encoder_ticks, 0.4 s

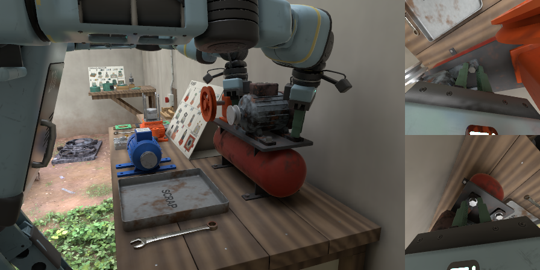R joints 108 9 -101 41 -73 76 76, 651 -100 192, 0 18 -98, -72 -68 -13, 23. L joints 111 19 -104 72 -77 71 -171, 575 76 190, 0 -17 -98, 67 74 -13, 20. Torso joints 466. Base. Camera 185 -695 378, 32 91 -26, 94 -34 -2
3277,2148,896,2514,1221,2916,2914,23,3315,2262,869,2867,1169,2853,101,20,466,0,0,2048

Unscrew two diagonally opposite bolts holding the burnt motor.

3277,2147,896,2513,1221,2916,2913,0,3316,2261,868,2866,1169,2854,101,0,466,0,0,2048
